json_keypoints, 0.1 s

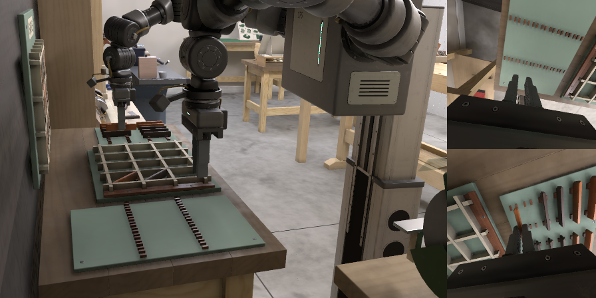R 579 -364 55, 0 0 -100, 7 -100 0, 6. L 435 272 136, 0 0 -100, 12 -99 0, 15. Camera 574 1086 437, -21 -93 -30, -98 21 4
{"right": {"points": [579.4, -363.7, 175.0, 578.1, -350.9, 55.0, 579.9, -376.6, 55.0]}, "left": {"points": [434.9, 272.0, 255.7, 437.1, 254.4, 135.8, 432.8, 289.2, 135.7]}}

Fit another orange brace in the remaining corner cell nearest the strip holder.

{"right": {"points": [559.5, -313.2, 180.8, 557.7, -302.1, 60.9, 557.0, -322.1, 60.7]}, "left": {"points": [435.2, 272.8, 255.5, 437.4, 255.1, 135.5, 433.1, 289.9, 135.4]}}
